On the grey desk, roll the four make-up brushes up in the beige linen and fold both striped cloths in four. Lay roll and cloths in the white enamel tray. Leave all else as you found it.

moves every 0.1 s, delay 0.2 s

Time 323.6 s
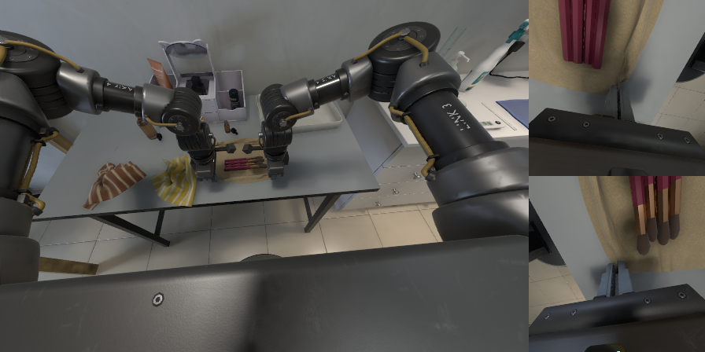C558 R502639336500600500490500600007e556542337 L449639332500600500510500400002e398539319 E495558

hold
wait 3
R501497499 L499498499
R501494497 L499495497
R501493496 L500493496
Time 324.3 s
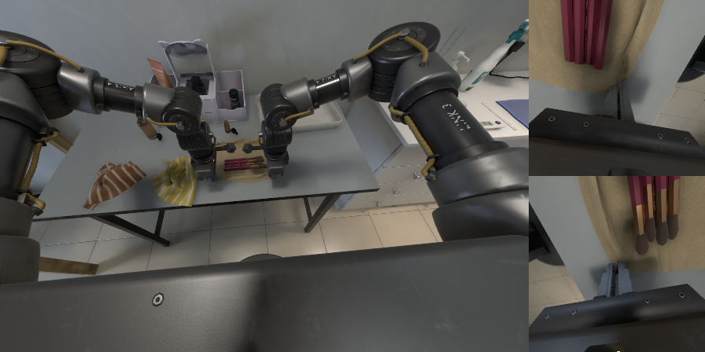C558 R502639336500600500490500600007e556542337 L449639332500600500510500400002e398539319 E495558

R501494495 L500494495
R502496494 L500496493
R502498492 L500498492
R502500491 L501499491e503496500
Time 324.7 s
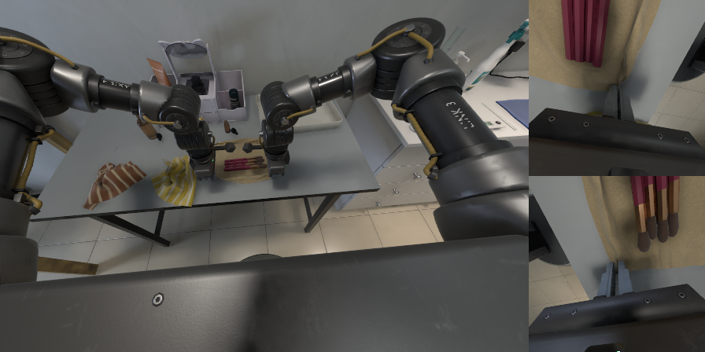C558 R503637335500600500490500600007e557541337 L449637331500600500510500400002e397537319 E495558

R502500490 L502500490
R502500489 L502499489
R502499490 L501499490
R501499492 L501499493
